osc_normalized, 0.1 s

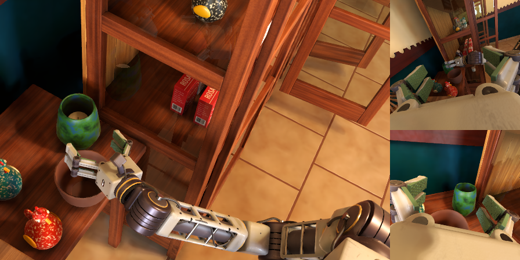R 655 -226 204, 90 -41 -16, -43 -87 -25, 112. L 480 140 379, 22 -97 -7, -97 -22 -6, 112. Camera 290 296 1178, 15 -58 -80, -87 -46 17

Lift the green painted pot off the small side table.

[0.029, -0.034, -0.004, 0.001, 0.110, -0.059, -1.00, 0.000, 0.000, 0.000, 0.000, 0.000, 0.000, -1.00]
